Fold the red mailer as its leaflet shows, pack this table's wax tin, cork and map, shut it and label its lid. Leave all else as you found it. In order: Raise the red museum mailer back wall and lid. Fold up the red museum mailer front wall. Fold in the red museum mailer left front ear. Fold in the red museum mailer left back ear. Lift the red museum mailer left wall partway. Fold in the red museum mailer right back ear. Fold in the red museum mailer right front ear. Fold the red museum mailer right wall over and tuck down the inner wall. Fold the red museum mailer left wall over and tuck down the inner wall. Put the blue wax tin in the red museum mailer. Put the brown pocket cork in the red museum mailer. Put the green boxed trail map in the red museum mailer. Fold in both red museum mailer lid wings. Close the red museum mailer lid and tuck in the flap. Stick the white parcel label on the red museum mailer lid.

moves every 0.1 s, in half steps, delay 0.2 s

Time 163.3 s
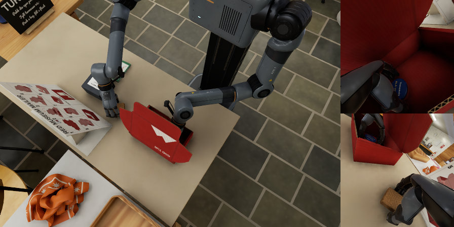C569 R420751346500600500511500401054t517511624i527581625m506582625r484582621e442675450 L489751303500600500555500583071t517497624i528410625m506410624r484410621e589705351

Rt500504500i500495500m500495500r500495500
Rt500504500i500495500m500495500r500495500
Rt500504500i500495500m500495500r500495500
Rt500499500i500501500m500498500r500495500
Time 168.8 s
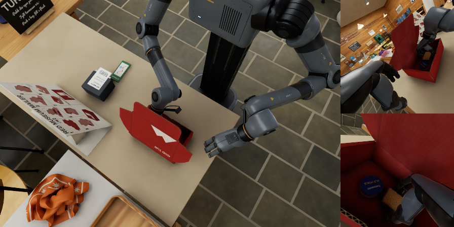C569 R472750315500600500445500417060t516508624i527584625m506585625r484585621e465696424 L539712288484598493592518536054t517488624i527418625m506418624r484418621e642682349

hold
R501478502
R503454505e485492503
R507430512e480490506
R513414522e483492510
R521408532e488494514
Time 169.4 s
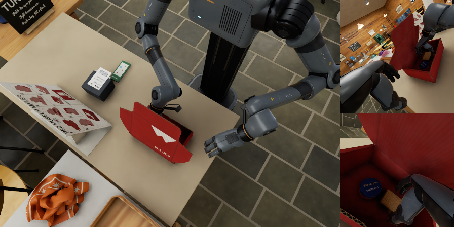C569 R472743316500600500445500417060t516508624i527585625m506585625r484585621e463695425 L539712288484598494592518536054t517488624i527418625m506418624r484418621e642682349

R521416542500498500500t500497500i500503500m500503500r500504500e487494521
R492438560500488500500t500491500i501509500m500509500r499509500
R457460574502476500500t500487500i501513500m500512500r499513500
R439482584502460499500
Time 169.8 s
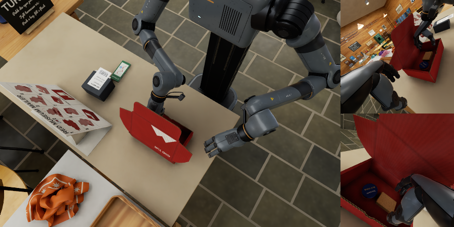C569 R476725323500600499446499416063t516507624i527586625m506587625r484587621e459694431 L539712288484598494592518536054t517488624i527418625m506418624r484418621e642682349

R436500587500450498500
R438508588500448500500
R440508586500446500500
R440508586502446499500e456378590
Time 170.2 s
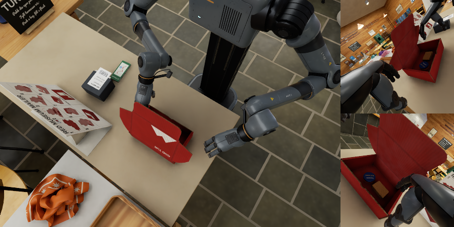C569 R463722341500600500475500403086t516495624i528598625m506597625r483598621e448681456 L538712288484598494592518536054t517488624i527418625m506418624r484418621e642682349

R440508586502446499500e460364571
R439510584500448498500
R439510584500450498500
R437508583500450500500
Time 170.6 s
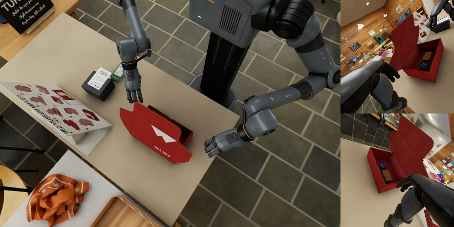C569 R451724360500600500515500401086t516495624i528598625m506598625r483598621e440654472 L539712288484598494592518536054t517488624i527418625m506418624r484418621e642682349

R437508582500450500500
R439508582502448499500
R441512584503446497500
R441522584501446496500
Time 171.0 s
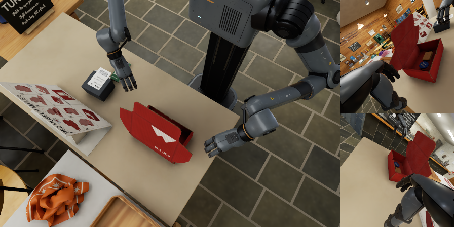C569 R437726378499600500550500414086t516495624i528598625m506598625r483598621e439637475 L539712288484598494592518536054t517488624i527418625m506418624r484418621e642682349

R443534583500446498500
R449552576502454499500
R455564567502464499500
R471550544502478499500
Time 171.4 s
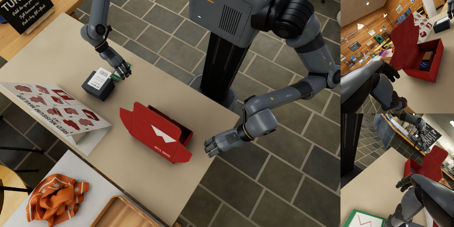C569 R425731395500600499580500440086t516495624i528598625m506598625r483598621e440642475 L539712288484598493592518536054t517488624i527418625m506418624r484418621e642682349

R489522518
hold
hold
hold
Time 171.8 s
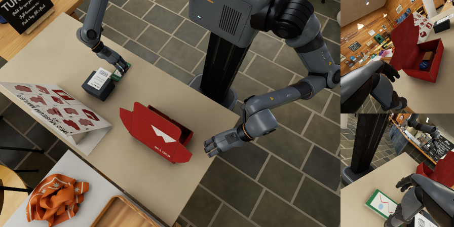C569 R420739403500600500587500451086t516495624i528598625m506598625r483598621e440647474 L538712288484598493592518536054t517488624i527418625m506418624r484418621e642682349

R500522500
R500542500
R502552500500502500500
R502548500
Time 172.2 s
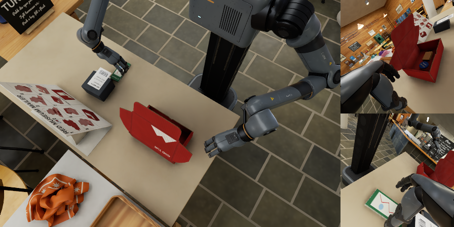C569 R420743403500600500587500451086t516495624i528598625m506598625r483598621e440651473 L539712288484598493592518536054t517488624i527418625m506418624r484418621e642682349

R500536500
R500522500
R500510500
hold
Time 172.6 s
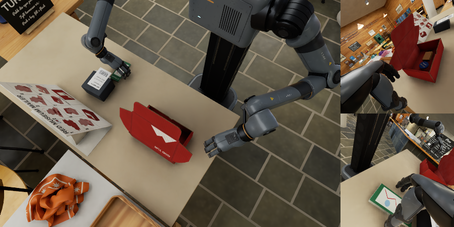C569 R420751403501600500586500450086t516495624i528598625m506598625r483598621e441657471 L539712288484598493592518536054t517488624i527418625m506418624r484418621e642682349

hold
Rt500504500i500496500m500495500r500495500
hold
Ri500496500
Rt500503500i500496500m500495500r500495500
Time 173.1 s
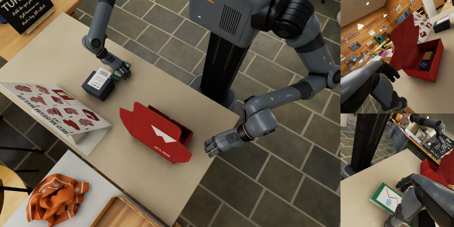C569 R420752403500600500586500450080t517498624i528595625m506595624r483595621e441657471 L539712288484598493592518536054t517488624i527418625m506418624r484418621e642682349

Rt500504500i500496500m500495500r500495500
Ri500496500m500495500r500495500
Rt500503500i500496500m500495500r500495500
Rt500503500i500496500m500495500r500495500
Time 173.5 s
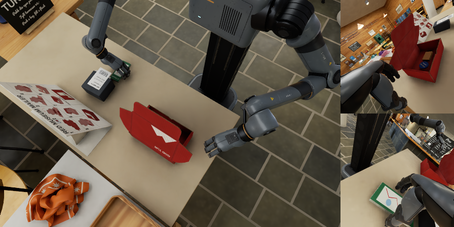C569 R420752403500600500586500450072t517502624i528590625m506591624r484589621e441657471 L539712288484598493592518536054t517488624i527418625m506418624r484418621e642682349

Rt500503500i500496500m500495500r500495500
Rt500503500i500496500m500495500r500495500
Rt500503500i500496500m500495500r500495500
Rt500503500i500496500m500495500r500495500
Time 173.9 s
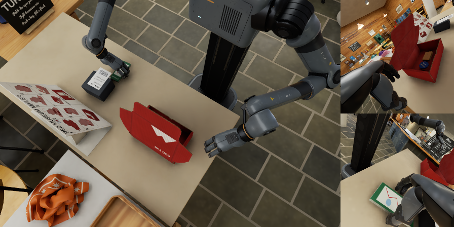C569 R420752403500600500586500450065t517505624i527586625m506586624r484584621e441657471 L539712288484598493592518536054t517488624i527418625m506418624r484418621e642682349

Rt500503500i500495500m500495500r500495500
Rt500504500i500495500m500495500r500495500
Rt500499500i500495500m500495500r500500499
Ri500495500m500495500r500501500
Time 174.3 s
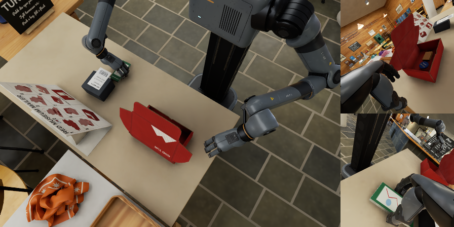C569 R420752403500600500586500450057t517507624i527580625m506580624r485578621e441657471 L539712288484598493592518536054t517488624i527418625m506418624r484418621e642682349

Rt500500499i500499500m500501500r500499500
Rt500507500i500499500m500501500r500499500
Rt501513500i500497500m500499500
Rt501516500i500494499m500497500r500498500
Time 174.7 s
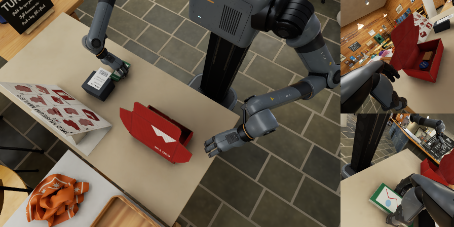C569 R420752403500600500586500450056t517506623i526578625m506578624r485578621e441657471 L539712288484598493592518536054t517488624i527418625m506418624r484418621e642682349

R500492500t501513500
R500476500t500514499i499491499m500494499
R500450500
R500424500
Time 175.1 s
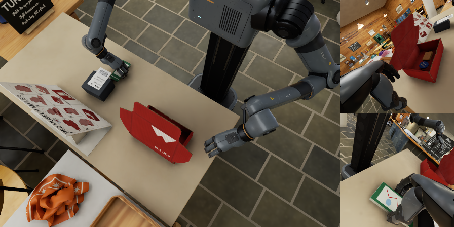C569 R420749403500600500586500450054t517508624i526578625m506578625r485578621e441655472 L539712288484598494592518536054t517488624i527418625m506418624r484418621e642682349

R500408500r500497499e496430517
R500404500e495424511
R500426500
R500466500
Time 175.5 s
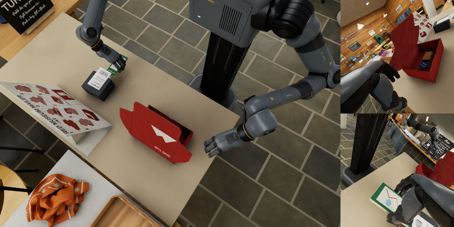C569 R420729403500600500587500450053t516508624i526577625m506577625r485577621e440641476 L539712288484598493592518536054t517488624i527418625m506418624r484418621e642682349

hold
hold
hold
R527498463500526500500
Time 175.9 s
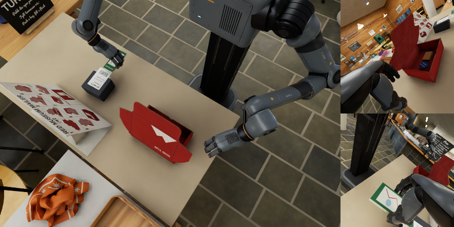C569 R420727403500600500586500450053t516508624i526577625m506577625r485577621e440638476 L539712288484598493592518536054t517488624i527418625m506418624r484418621e642682349

R555498425500550500500
R567496411501560502500t502515499r500498500
R564496413501560502500
R561496416500556502500
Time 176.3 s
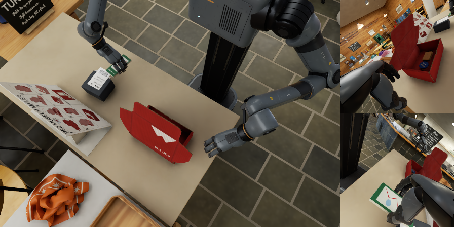C569 R431726388500600502564501423053t517508624i526577625m506577625r485577621e440636477 L539712288484598493592518536054t517488624i527418625m506418624r484418621e642682349

R558498421498554501500
R555496425496550501500
R555494427496548499500
R557496425498548500500
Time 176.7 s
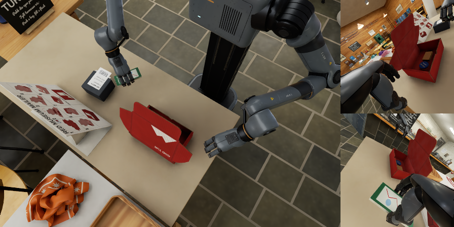C569 R441726374500600502534502406053t517508624i526577625m506577625r485577621e439639475 L539712288484598493592518536054t517488624i527418625m506418624r484418621e642682349

R560498420498552501500
R562496412498558501500
R565494409498562501500
R566494407497562503500
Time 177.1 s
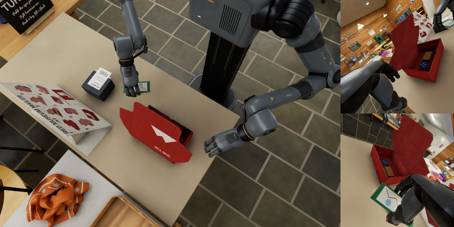C569 R454726357501600501497501400053t517508624i526577625m506577625r485577621e443664469 L539712288484598493592518536054t517488624i527418625m506418624r484418621e642682349

R566494407500562502500
R567494409500558502500
R569494410498540501500
R569494410498522501500e539536382
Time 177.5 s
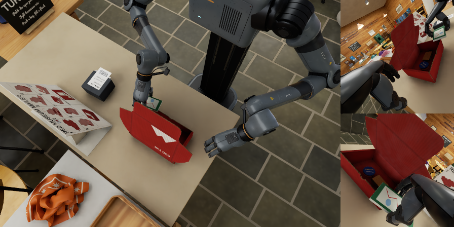C569 R468725338501600501453501412053t517508624i526577625m506577625r485577621e454690446 L539712288484598493592518536054t517488624i527418625m506418624r484418621e642682349

R567494409t500515499e533516387
R562502414e534506401
R535532432e528502435
R505566452e518502467
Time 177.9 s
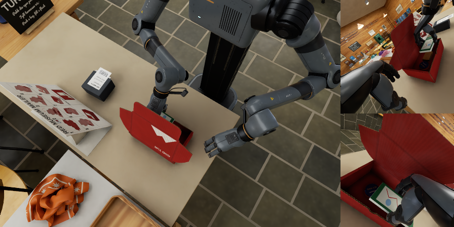C569 R482725318500600500445500417053t517508624i526577625m506577625r485577621e463695422 L539712288484598493592518536054t517488624i527418625m506418624r484418621e642682349

R490586467e514504485
R485586476498500500500e514506491
R489566487e511504497
R495540495t500511500i500494499m500496499r500499500e506504501
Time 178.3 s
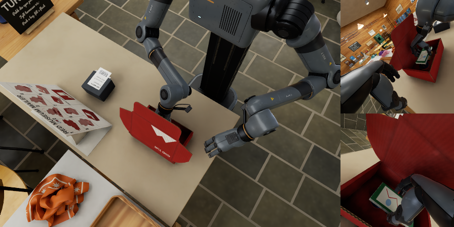C569 R481741309500600500445500417053t517508624i526577625m506577625r485577621e466695416 L539712288484598493592518536054t517488624i527418625m506418624r484418621e642682349

R498518500t500504500i500498500m500499500
Rt500499500i500501500m500501500r500501500
Rt500499500i500502500m500502500
Rt500499500i500502500m500502500r500502500
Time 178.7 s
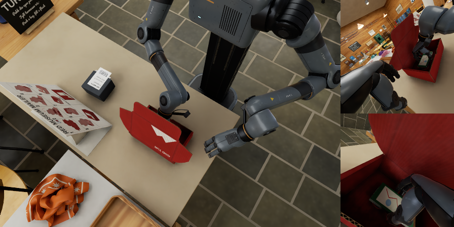C569 R481746308500600500445500417055t517506624i526578625m506578625r485577621e467696416 L539712288484598494592518536054t517488624i527418625m506418624r484418621e642682349

Rt500498500i500502500m500503500r500503500
Rt500495500i501507500m500507500r499508500
Rt500494500i501511500m500510500r499511500
Rt500497500i501509500
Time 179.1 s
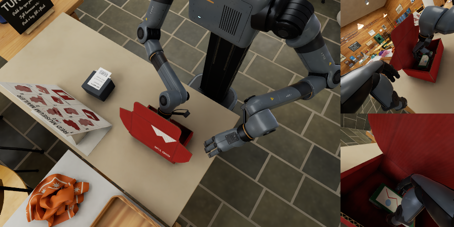C569 R481746309500600500445500417064t517503624i527583625m506584625r484583621e467696416 L539712288484598493592518536054t517488624i527418625m506418624r484418621e642682349

Rt500501500
Rt500503500
hold
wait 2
R501480502
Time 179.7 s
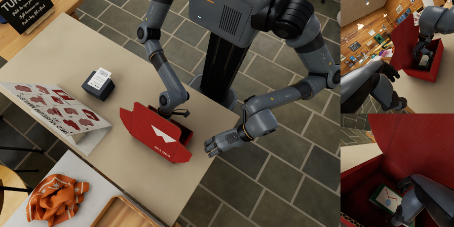C569 R481746309500600500445500417071t517503624i528590625m506590625r484590621e467696416 L539712288484598493592518536054t517488624i527418625m506418624r484418621e642682349

R505456505
R511436515
R516426527
R521424534e489496510
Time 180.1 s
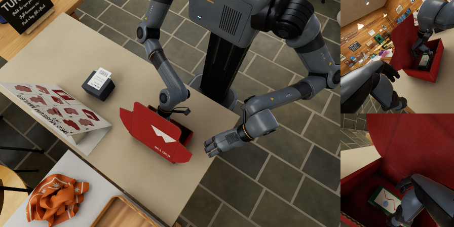C569 R482738310500600499445500417071t517503624i528590625m506590625r484590621e466696417 L539712288484598494592518536054t517488624i527418625m506418624r484418621e642682349

R521432534e490496508
R513458522
R504486507
hold
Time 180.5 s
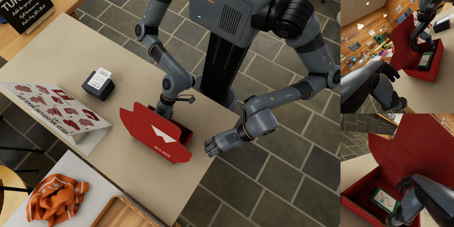C569 R486724316500600499445499417071t517503624i528590625m506590625r484590621e464695419 L539712288484598493592518536054t517488624i527418625m506418624r484418621e642682349

hold
B499500500
B490500500
B477500500
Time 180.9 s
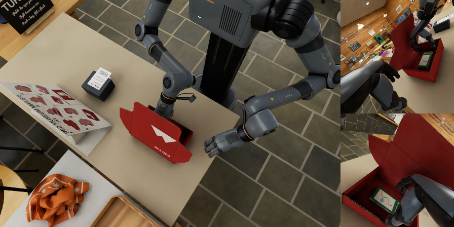C569 R486724317500600500445500417071t517503624i528590625m506590625r484590621e465695419 L539712288484598494592518536054t517488624i527418625m506418624r484418621e642682349

B467500500
B469500500
B481500500
hold
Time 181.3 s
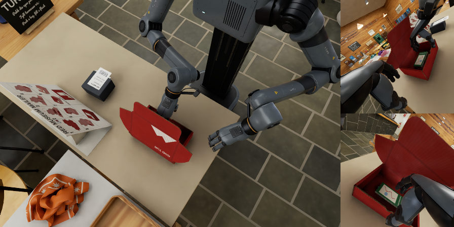C569 R495723328500600499445499417071t517503624i528590625m506590625r484590621e472695428 L547711300483598493591518536054t517488624i527418625m506418624r484418621e649682358

hold
hold
hold
hold
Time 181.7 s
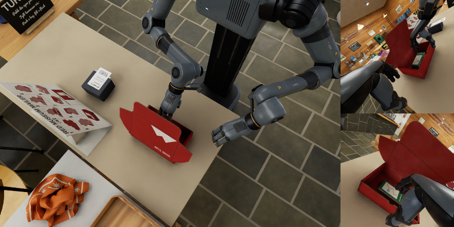C569 R493725326501600500445500417071t517503624i528590625m506590625r484590621e472695430 L546713298484599494592517536054t517488624i527418625m506418624r484418621e650682359

hold
hold
hold
hold
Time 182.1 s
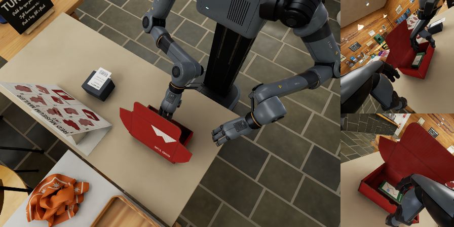C569 R494724327500600500445500417071t517503624i528590625m506590625r484590621e472695430 L547712299484598493592518536054t517488624i527418625m506418624r484418621e650682359

hold
hold
hold
hold
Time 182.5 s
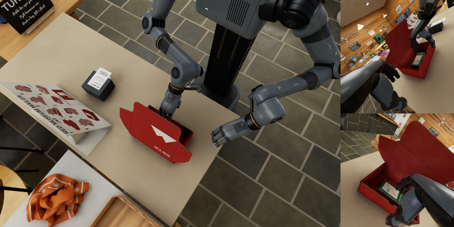C569 R494724327500600500445500417071t517503624i528590625m506590625r484590621e472695430 L547712299484598493592518536054t517488624i527418625m506418624r484418621e650682359

hold
R495500503i500501500m500499500r500499500 L496496499501500502500t500499500i500501500
R471504511500492500500t500506500i500496500m500494500r501494500 L476474496506496510500t500495500i499506500m500506500r501506500
R446514518500486500500t500512500i499490500m500488500r501488500 L453450491512494519500i499510500m500510500r501510500
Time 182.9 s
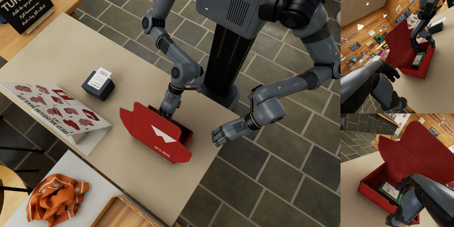C569 R493724327500600500445500417071t517503624i528590625m506590625r484590621e472695430 L546712299483598494591518536054t517488624i527418625m506418624r484418621e650682359

R446536518500480500500t500512500m500488500r501488500 L442440486519490531500t500495500i500505500m500505500r500505500
R460556513500478500500t500511500i499490500m500488500r501488500 L440440485525486541500t500496500i500505500m500505500r500505500
R482570506500482500500t500510500i499489500m500495500r500495500 L444440484528484546500t500496500
R498568501500488500500t500508500i499493500m500495500r500495500 L446442485528484546500t500496500
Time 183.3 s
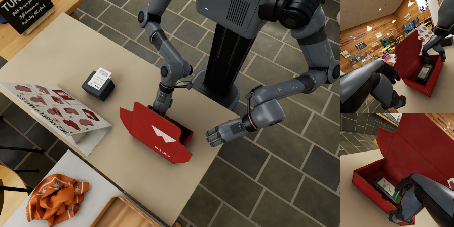C569 R483731330500600500457500410047t517515624i527580625m506577625r485577621e467693439 L534700296462592505583531546041t517483624i526426625m506425625r485425621e643687355

R502544500t500502500i499494500m500496500r500496500 L446442487528484546500t500498500
Rt500503500i500497500 L443446488528484546500t501492498i500505499m500503499
Rt500504499i500494499m500498499 L438454491525486543500t500498500i500501500m500501500
Rt500501500i500499500m500499500 L433466494520488536500t500499500i500502500m500502500r500503500
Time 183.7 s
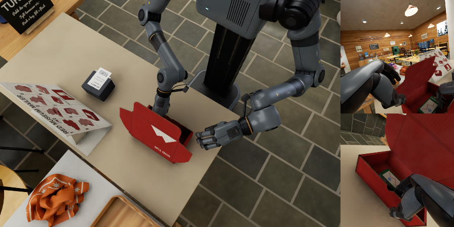C569 R483741330500600500462500408033t517521624i526571625m506571625r485571621e467694441 L521687294432572517563545563034t517479623i526429625m506428624r485428621e632695357

Rt500501500 L440492502512494519500t500501500m500500501r500504500
Rt500499500i500501500 L449520508504498507500t500490498i500506499m500503499
L454532512t500499500i500500501m500501500
Rt500502500i500496500m500497500r500497500 L456532510t500493499i500504499m500503499r500505500
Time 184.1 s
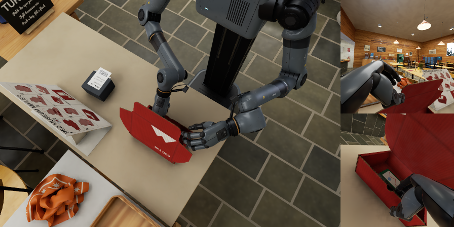C569 R483741330500600500462500408030t517524624i526570625m506570625r485570621e467694441 L508684294420557520552548571028t517475623i525432624m506430625r485431621e620701358

Rt500504500i499495500m500495500r500495500 L473520508t500503501i500500501m500501500r500503500
Rt500504500i499494500m500495500 L491508504t500499501i500505500m500504501r501506500
Rt500504500i499494500m500495500r500495500 Lt500499501r501506500
Rt500504500i499494500m500495500r500495500 Li499506500m500504501
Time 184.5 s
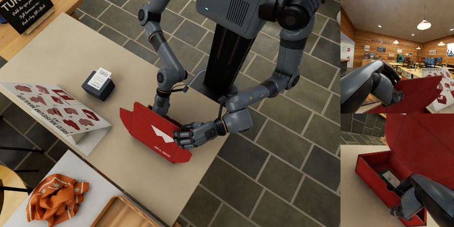C569 R483741330500600500462500408021t517527623i525564625m506565625r486566621e467694441 L501689295420557519551548571022t517473623i525435625m506433625r486436621e616703360

Ri499494500m500495500r500495500 Lt500496500i499506500m500506500r501506500
Rt500504500i499494500m500494500r500495500 Lt500496500i499506500m500506499r501506500
Rt500504500i499494500m500494500r500495500 Lt500496500i499506499m500506499r501506500
Rt500504500i499493499m500494499r500495500 Lt500496500i499506500m500506500r501506499
